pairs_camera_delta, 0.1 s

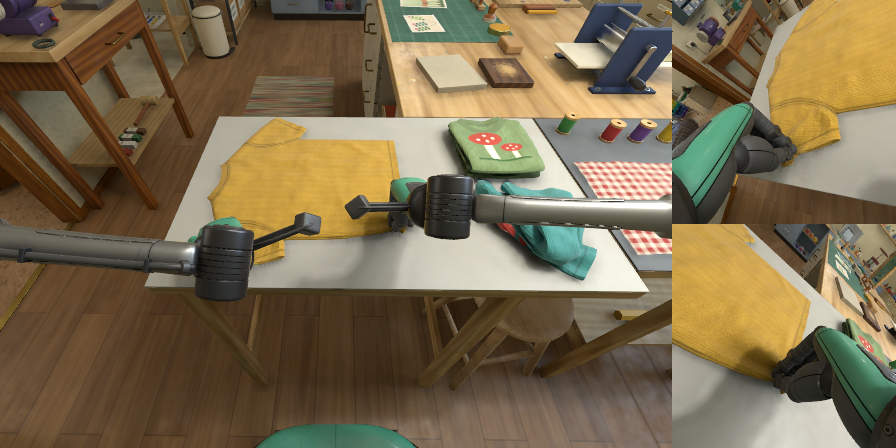R 111 -2 574, -1 54 84, -1 -84 54, 0, tips 14 41 124, 22 50 125, 4 49 126, -12 47 122, -28 49 109. L -158 65 521, -5 56 82, 49 73 -47, 0, tips 14 -47 124, 22 -50 125, 5 -46 125, -12 -47 122, -28 -49 109. Base. Head 0 46. Camera 1323, 0 -63 -78

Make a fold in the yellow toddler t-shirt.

R: position x=+0 y=-5 z=-3 rotation rx=-2.0 ry=+0.0 rz=+0.0 thumb thumb_x=+7 thumb_y=+42 thumb_z=-26 index index_x=-4 index_y=-24 index_z=-13 middle middle_x=+1 middle_y=-13 middle_z=-8 ring ring_x=+0 ring_y=+0 ring_z=+0 little little_x=+0 little_y=+1 little_z=+0 | L: position x=-1 y=-11 z=-9 rotation rx=-1.0 ry=+1.6 rz=+1.2 thumb thumb_x=+7 thumb_y=-40 thumb_z=-25 index index_x=-4 index_y=+26 index_z=-14 middle middle_x=+0 middle_y=+11 middle_z=-6 ring ring_x=+0 ring_y=-1 ring_z=+0 little little_x=+0 little_y=-1 little_z=+0 | base forward=+0 left=+0 turn_left=+0.0
